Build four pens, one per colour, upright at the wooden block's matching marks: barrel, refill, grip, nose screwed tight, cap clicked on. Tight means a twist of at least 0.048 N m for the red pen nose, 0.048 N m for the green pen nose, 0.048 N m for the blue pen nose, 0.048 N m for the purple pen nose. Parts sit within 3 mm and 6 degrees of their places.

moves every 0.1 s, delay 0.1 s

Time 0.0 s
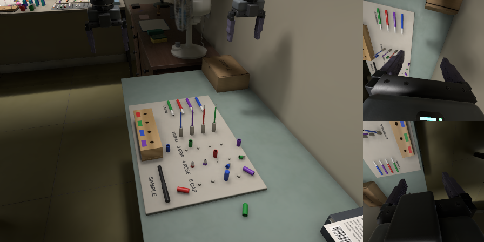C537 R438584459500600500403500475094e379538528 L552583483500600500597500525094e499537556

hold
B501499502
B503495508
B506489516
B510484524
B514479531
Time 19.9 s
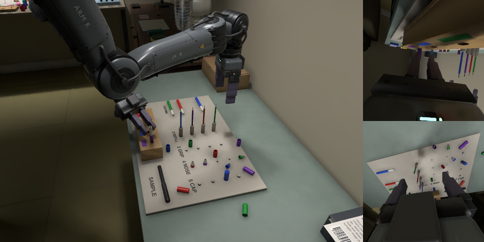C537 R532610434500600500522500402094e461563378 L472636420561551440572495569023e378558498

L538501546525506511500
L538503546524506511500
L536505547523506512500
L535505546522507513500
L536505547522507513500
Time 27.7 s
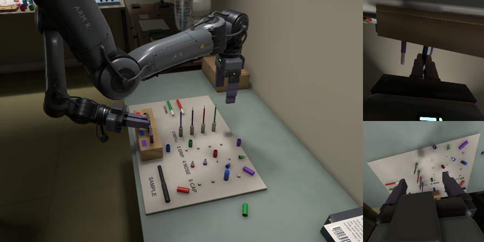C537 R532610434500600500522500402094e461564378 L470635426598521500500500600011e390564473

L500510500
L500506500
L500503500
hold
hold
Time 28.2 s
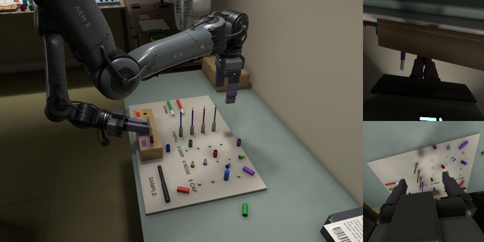C537 R532610434500600500522500402094e461563378 L470639426598521500500500600011e392564468

L500500500500500500512
hold
hold
hold
hold
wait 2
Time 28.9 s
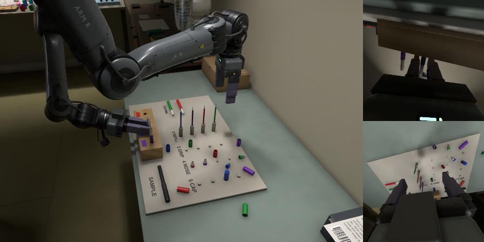C537 R532610434500600500522500402094e461563378 L470639426598521500500500600023e392564468

L497497500
L492494502501500501500
L484492511509501508500
L480491522518502517500
L485494534524505524500
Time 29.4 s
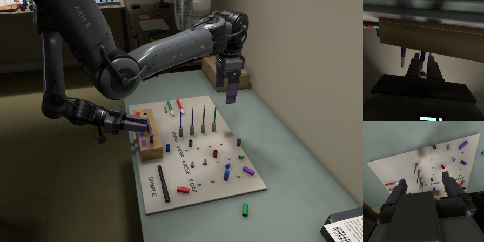C537 R532610433500600500522500402094e461563378 L467636427597526501501494600023e388564475

L496498542527508528504
L507501547528511530500
L512504548527514532500e517494544
L518506546525517534500
L523506544522520535500
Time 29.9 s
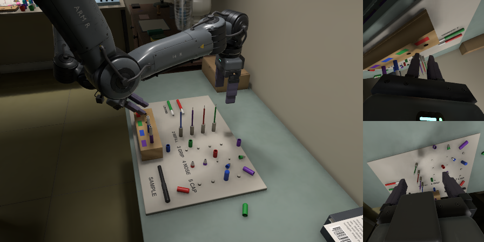C537 R532610434500600500522500402094e461563378 L465636450570570510533455583025e387560505

L526507538517521534500
L528508533514521533500e522503506
L529510529511521532500e510511479
L527514522507521531500
L521517517504518527500
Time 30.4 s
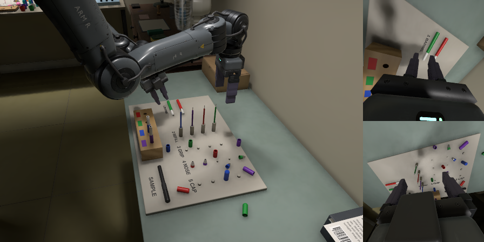C537 R532610434500600500522500402094e461563378 L480640471521596518585472545027e400561511

L513520509502512519500
L506518503501507511500
L501511500
L500505500
hold
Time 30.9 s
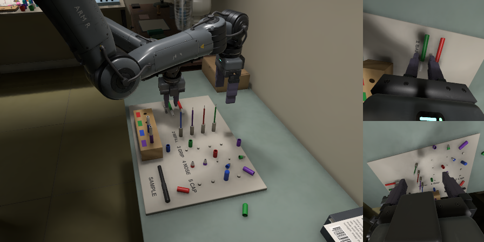C537 R532610434500600500522500402094e461563378 L486649476494598520597500525027e410566497

hold
hold
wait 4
L500502500
L500505500
L500509501500501500500
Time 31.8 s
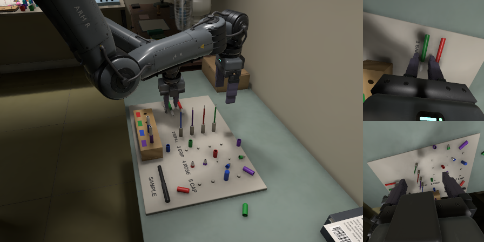C537 R532610434500600500522500402094e461563378 L486650476495598520597500526027e410566497

L500511501
L500508501
L500505500500500500473
hold
hold
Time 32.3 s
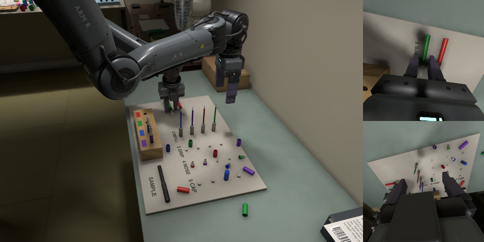C537 R532610434500600500522500402094e461563378 L486654476495598521597500525027e411567496

hold
hold
hold
hold
L500496500
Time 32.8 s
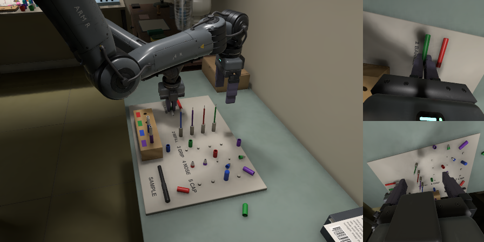C537 R532610434500600500522500402094e461563378 L486654476495598521597500525011e411567495

L501490499500499499500
L504481493499494491500
L506474485498488483500
L506475473496482475500
L506478464494478469500e502493526
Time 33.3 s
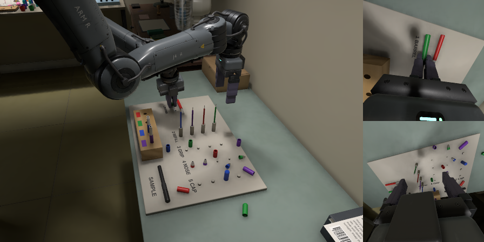C537 R532610434500600500522500402094e461563378 L488646473506598519593487534011e407565500

L501481461490478467500
L495482462486478467500
L489481466483479467500
L484479468481481467500
L480478472479483468500
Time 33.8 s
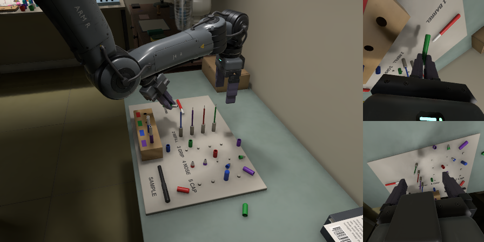C537 R532610434500600500522500402094e461563378 L487635453556582512550454574011e403564505

L476478476476485469500
L472478480474489469500e474495493
L469481484473492470500e479495492
L473491491475495474500e478496485
L479501495478497480500e479497478
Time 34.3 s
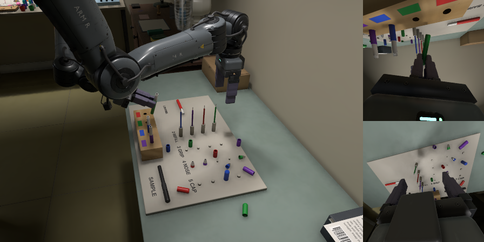C537 R532610434500600500522500402094e461563378 L473623440592540503505480598011e388562499

L488509497487499488500
L496513499
L501510501499500499500
L501505501
hold
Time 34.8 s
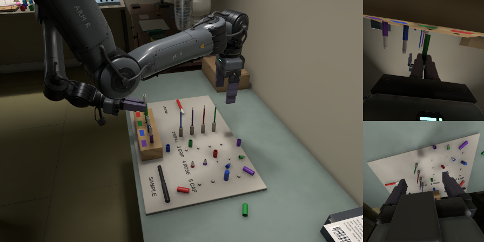C537 R532610434500600500522500402094e461563378 L467626439598520499501500600011e383561490

hold
hold
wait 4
L500502500
L500503500
L500503500
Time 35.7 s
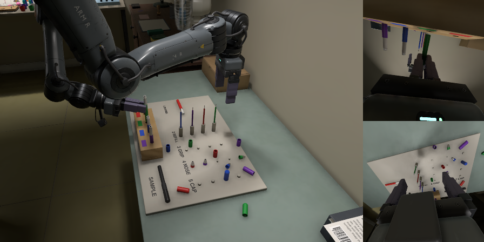C537 R532610434500600500522500402094e461563378 L467627439598520499501500600011e383561490

L499504501
L499505500
L500506500
L500509500
L500512500
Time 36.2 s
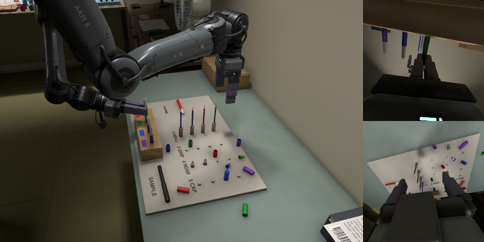C537 R532610434500600500522500402094e461563378 L467630439598520499501500600011e383562488

L500514500
L500515500500500501500
L500513499
L500510500
L500506500
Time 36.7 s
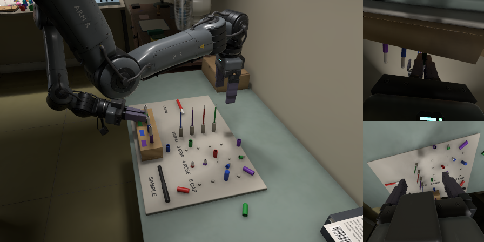C537 R532610434500600500522500402094e461563378 L467637439598521499501500600011e385563482

L500503500
hold
hold
L500500500500500500512
hold
hold
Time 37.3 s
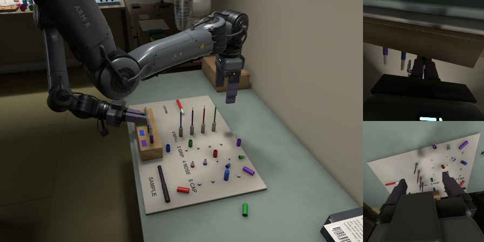C537 R532610434500600500522500402094e461563378 L467639439598521499501500600011e386563481

hold
hold
L497498500
L493495502501500501500
L488492508508499506500
L486490517517499513500
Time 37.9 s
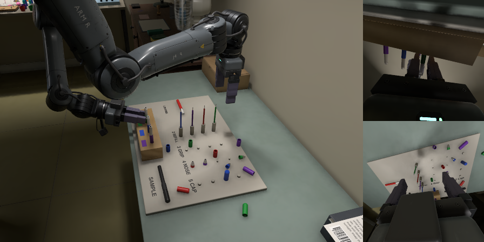C537 R532610434500600500522500402094e461563378 L466638439598522500501499600023e385563482

L494493530525500521500
L505497539530502527504e501493544
L515500541531505530500e511496536
L521502539529508532500
L525504536526510533500
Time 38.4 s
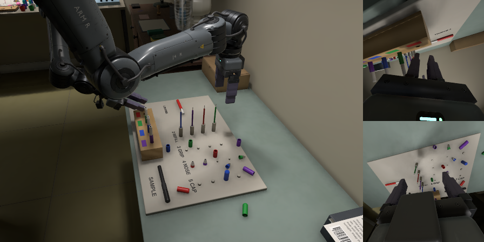C537 R532610434500600500522500402094e461563378 L465635456581557516513456589023e383559503

L528505534524512534500
L531506530522514535500
L533506525519516536500e554514491
L534508519515517538500e567511491
L535510515511517538500e571506489
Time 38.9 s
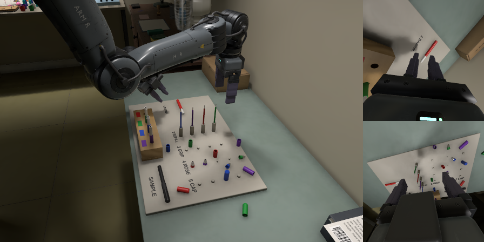C537 R532610434500600500522500402094e461563378 L481637474539586533566450556027e402563505

L533514510507517536500e560503480
L527517506505515533500e546502470
L514518501502510523500
L505516500500505512500
L499512500
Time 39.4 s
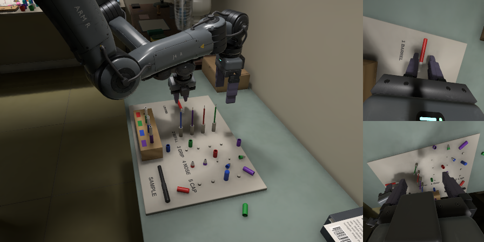C537 R532610434500600500522500402094e461563378 L496645479493592539596496527027e431565493

L499506500500501500500
L500502500
L500501501500500500500
L500500500
hold
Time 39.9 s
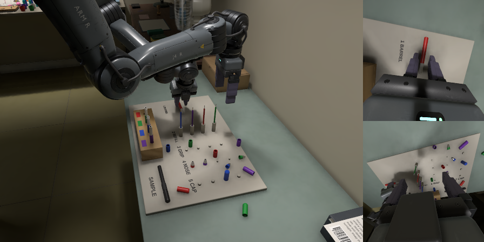C537 R532610434500600500522500402094e461563378 L496649479490591539597500525027e431566490

hold
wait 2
L500502500
L500505501
L500509501
L500511500
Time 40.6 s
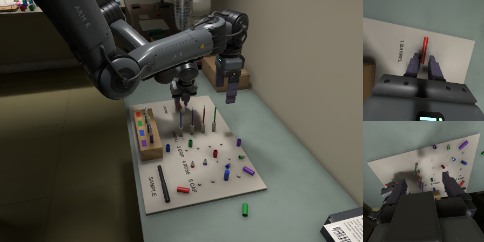C537 R532610434500600500522500402094e461563378 L496650479490591539597500525027e431566489

L500508499
L500505500500500500473
hold
L500500500
hold
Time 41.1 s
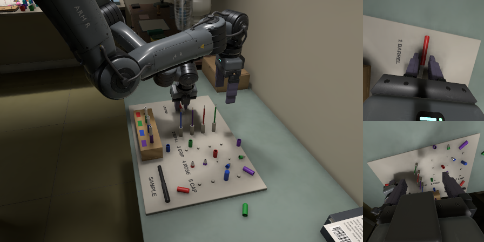C537 R532610434500600500522500402094e461563378 L496653479489591539597500525027e431566486

hold
L500500500
hold
Le498500506
Le497500512
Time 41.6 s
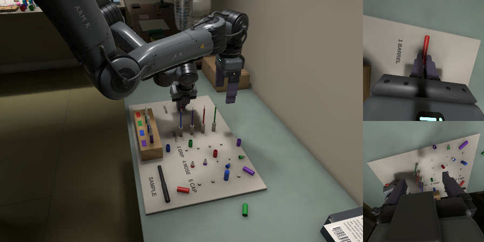C537 R532610434500600500522500402094e461563378 L496653479489591539597500525011e431566486

Le497499514
Le497499513
Le497499512
hold
Le499498509
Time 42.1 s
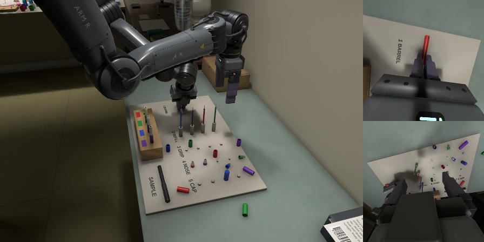C537 R532610434500600500522500402094e461564378 L496653479490591540597500525011e430566493

hold
L500500500e501499507
Le502499507
hold
L500499500e503498504
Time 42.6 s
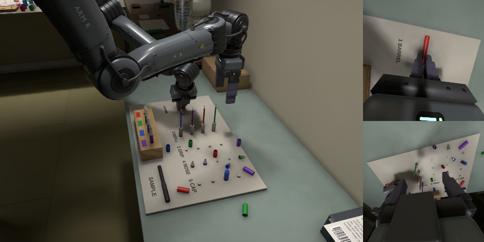C537 R532610434500600500522500402094e461564378 L496653479490591540597500525011e430565497

L500495499
L500488499498500498500
L495479495492498492500
L488474490485495485500
L480475484477492479500
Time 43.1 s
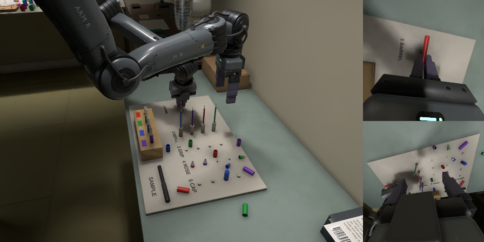C537 R532610433500600500522500402094e461564378 L496648478494594534596496527011e425565501

L473478478471491475500
L469479475468491475500e414482507
L468478475467491477500e420474503
L468476475466491479500e430469502
L467474474464492481500
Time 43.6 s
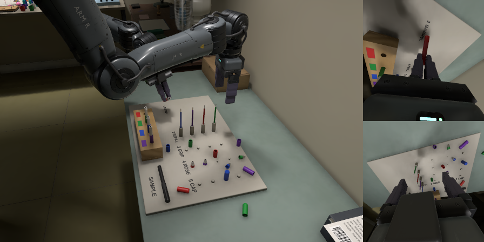C537 R532610434500600500522500402094e461563378 L481635466534593485583477550011e382558506

L467473475463494483500
L470476478463496485500
L476488483467497488500
L484500489473498491500
L492509494485499495500
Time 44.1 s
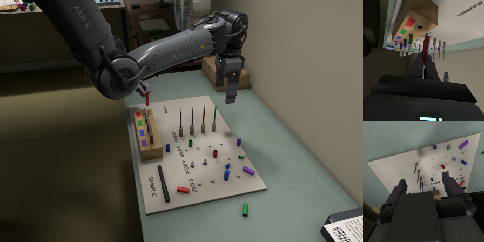C537 R532610434500600500522500402094e461563378 L465623453561552441572494569011e361544508

L498512498495500498500
L500509500
hold
L500501500
L500501500
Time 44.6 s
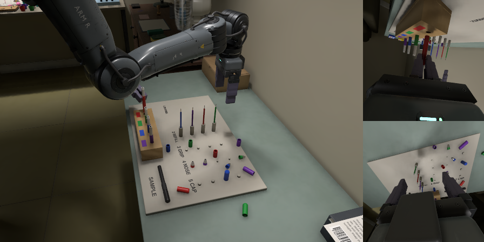C537 R532610434500600500522500402094e461563378 L463627452564540435571500570011e364546508

hold
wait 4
L500501500
L500503500
L500503500
L500503500
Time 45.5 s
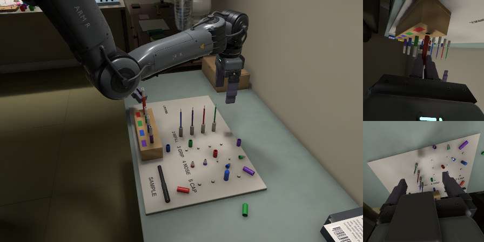C537 R532610434500600500522500402094e461563378 L463628452564541435571500570011e364547508

L500504500
L500506500
L500509500
L500512500
L500515500
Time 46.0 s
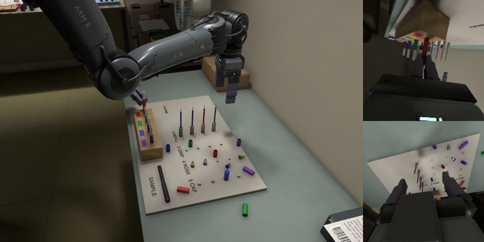C537 R532610434500600500522500402094e461563378 L463631452564541435571500570011e366548507

L500515500
L500512500
L500509500
L500506500
L501504500
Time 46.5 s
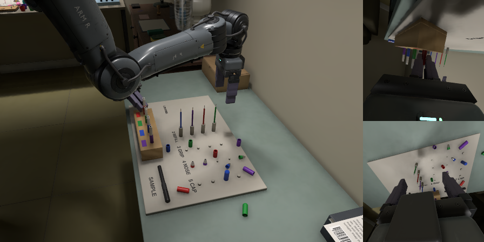C537 R532610434500600500522500402094e461563378 L463638452564541435571500570011e370551506

hold
hold
L500500500500500500512
hold
hold
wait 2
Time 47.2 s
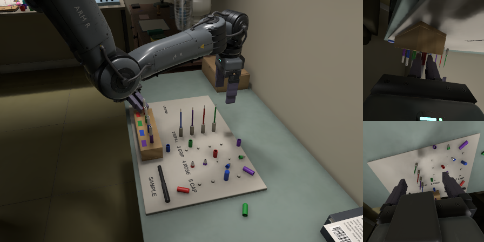C537 R532610434500600500522500402094e461563378 L463639452564540435571500570022e370552506

hold
L499500501
R498502501501497498500 L497499503
R495504503502494496460 L494497506501500499500
R487508507503491493460 L489494511505502495500
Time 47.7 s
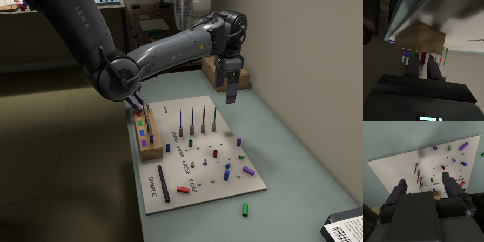C537 R532611434502600501525500403094e461564377 L462638453564540435571500570023e370551506

R479513511504489490460 L487493515510505489500
R475516514505487488500 L488495514518508480500
R476517513505486488460 L493497510525510472500
R484517508503489491460 L495498508528511470500
R493516504502494495469 L496499508530511470503
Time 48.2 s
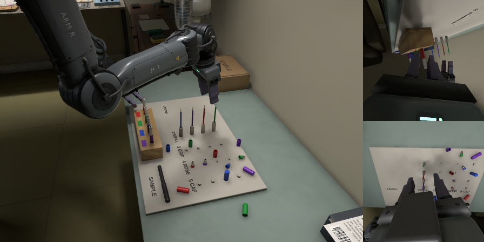C537 R520618440520597511546500411044e453567365 L457636460569538439572454553023e366546512

R499510502 L496499509531511471500
R500505500500499500500 L496500509531510472500
R500501500 L495500509531510472500
L496499509532509472500
L496499509533508473500
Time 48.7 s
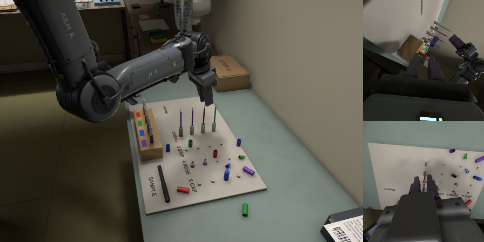C537 R519622441523597513550500413020e453567361 L454635464577533445537407496026e366543517

L495499509534508474500e499498501
L495499509534508475500
L494500509534508475500
L495500510535507476500
L495499509536506476500
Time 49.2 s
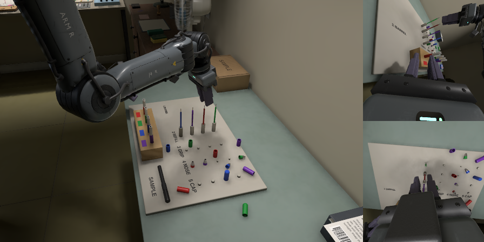C537 R519622441522597513550500413020e453567361 L451635470584527453487425435026e367542519

L495499508536506477500
L496499508535505479500
L497500506530504482500
L498500503524503486500
L499500502515501492500
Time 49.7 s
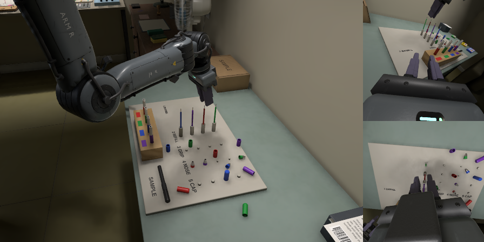C537 R519622441522597513550500413020e453567361 L449635474589522460462488408026e368543519

L500500501507500496500
hold
L500500500
hold
hold
R500503500
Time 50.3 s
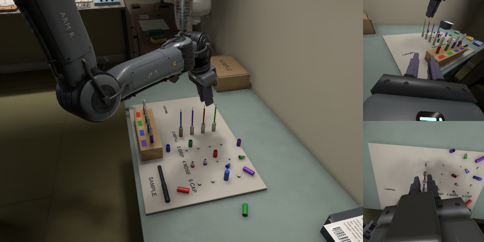C537 R519622441522597513550500413020e453567361 L449635474590521462461500408026e368544519

R500507500
R500512500
R500514499
R499511499
R499507500500500500480
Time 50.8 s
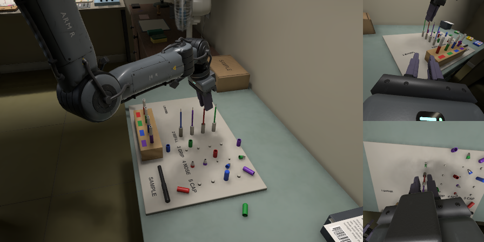C537 R519627440522597513549500413020e453567361 L449635474590521462461500408026e368544519

hold
hold
hold
hold
hold
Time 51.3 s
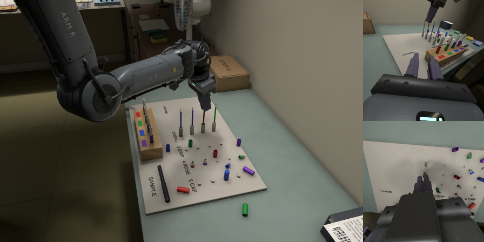C537 R519629440522597513550500413004e453567361 L449635474590521462461500408026e368544519

hold
R500496500
R500490500
R500479500
R500468500
R499460500500499500500
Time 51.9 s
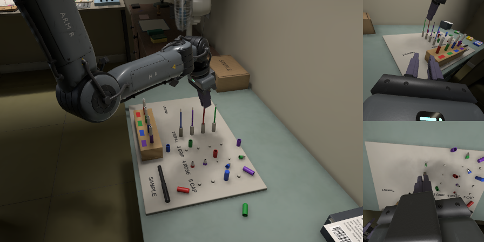C537 R519624441523597513550500413004e453567361 L449635474590521462461500408026e368544519

R494457502500496500500
R476462506499488501500
R458471511498482501500
R448480514499480501500
R445485514500479501500
